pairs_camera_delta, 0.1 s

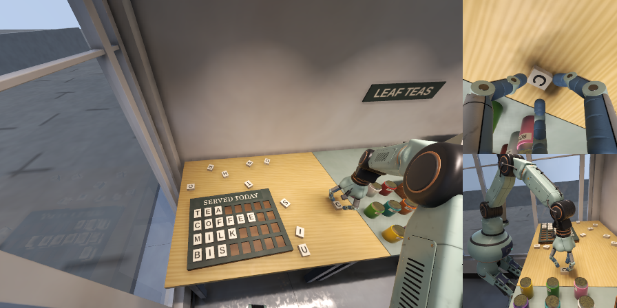R 497 214 699, 0 74 67, -12 -67 74, 43, tips 0 -30 147, 26 15 147, -26 15 146. Base. Camera 671, 0 -75 -66

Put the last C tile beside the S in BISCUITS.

position x=+0 y=+9 z=+8 rotation rx=+0.0 ry=-0.1 rz=-0.1 grip=-1 thumb thumb_x=+0 thumb_y=+1 thumb_z=+0 index index_x=+0 index_y=+1 index_z=+0 middle middle_x=+0 middle_y=+0 middle_z=+0 | base forward=+0 left=+0 turn_left=+0.0
